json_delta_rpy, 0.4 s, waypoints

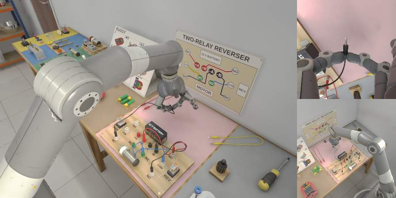R 716 -20 951, 10 -5 -99, 87 -48 11, 2, tips 0 -16 158, 30 102 173, 0 9 160, -30 99 174. Base. Camera 212 -388 1553, 52 54 -66, 70 -72 -3

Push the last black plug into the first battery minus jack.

{"arm": {"position": {"x": -5.9, "y": -0.1, "z": 9.0}, "rotation": {"roll": -3.4, "pitch": 3.6, "yaw": 26.1}, "grip": 0.00, "thumb": {"thumb_x": 0.0, "thumb_y": 4.1, "thumb_z": -2.5}, "index": {"index_x": 0.0, "index_y": -7.7, "index_z": 2.5}, "middle": {"middle_x": 0.0, "middle_y": -7.5, "middle_z": -3.8}, "ring": {"ring_x": 0.0, "ring_y": -4.2, "ring_z": 1.9}}, "base": {"forward": 0.1, "left": 0.0, "turn_left": 0.0}}
